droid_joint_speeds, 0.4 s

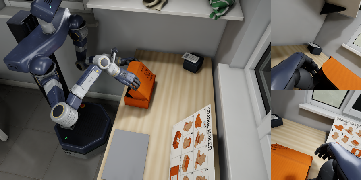R joints 42 94 -68 106 70 -82 76, 512 -89 1032, 5 33 -94, 99 -11 1, 72, tips 15 3 124, 21 90 125, 4 91 125, -13 91 122, -27 92 108. L joints -5 -4 -15 122 -42 -51 105, 514 139 922, 83 -41 -38, -49 -86 -14, 2, tips 16 -41 122, 21 -59 125, 4 -56 124, -13 -61 121, -27 -57 109. Torso joints 487. Base. Camera 723 -834 1872, -15 63 -76, 97 22 -1

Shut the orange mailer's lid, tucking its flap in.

[-0.82, 0.30, -0.19, -0.85, 0.33, -0.31, -0.43, 0.14, 0.000, -0.007, 0.000, 0.000, 0.007, 0.000, 0.000, 0.008, 0.000, 0.000, 0.007, 0.000, 0.000, 0.007, -0.002, 0.00, 0.01, 0.00, 0.01, 0.01, -0.02, -0.01, 0.99, 0.000, 0.000, 0.000, 0.000, 0.000, 0.000, 0.000, 0.000, 0.000, 0.000, 0.000, 0.000, 0.000, 0.000, 0.000, -0.005, 0.000, 0.000, 0.000]
